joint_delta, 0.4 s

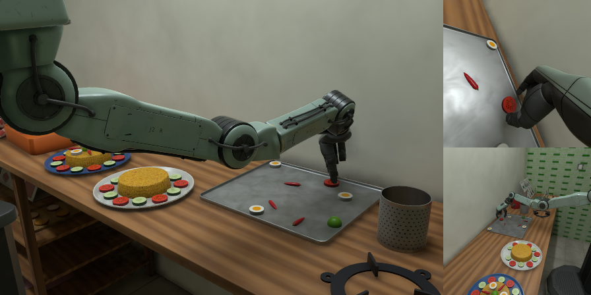R joints 25 61 39 24 -70 -54, 845 -269 42, 5 -13 -99, 92 40 0, 35, tips 19 19 149, 19 94 150, 8 52 89, -13 48 79. Torso joints 523. Base. Camera -354 -586 547, 82 47 -33, 49 -87 -4

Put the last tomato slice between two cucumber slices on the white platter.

R499496478504524489491t500506500i500495500m500500500r500500500 B500500500
